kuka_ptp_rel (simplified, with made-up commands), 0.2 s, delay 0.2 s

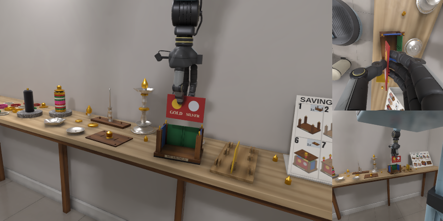R joints 45 49 16 111 -35 19 14, 599 -325 240, 8 -3 -100, 96 -27 9, 0, tips 0 -13 176, 30 9 177, 0 9 178, -30 9 178. Torso joints 788. Base. Camera -143 -328 363, 97 7 -23, 9 -99 6

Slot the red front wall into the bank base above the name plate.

PTP_REL {A1 -0.28, A2 0.66, A3 -0.42, A4 -0.08, A5 -0.24, A6 -0.61, A7 -0.02}
